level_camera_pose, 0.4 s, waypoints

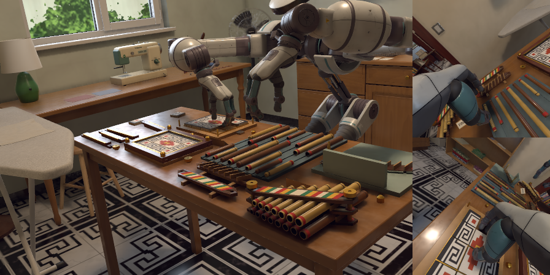R 13 422 1524, -10 99 12, 64 16 -75, 55, tips 21 20 153, 30 96 155, 6 96 154. L 139 289 1093, 0 100 0, 83 0 56, 58, tips 22 -19 153, 30 -97 155, 6 -97 155. Base. Camera 1265, -3 31 95, 99 10 0
R503606631490599512564516425055t500500500i500500500m500500500 L535572523500600500583500556058t500500500i500500500m500500500 B500500500

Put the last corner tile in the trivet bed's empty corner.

R500601633491599512559515421057t500499500i500501500m500501500
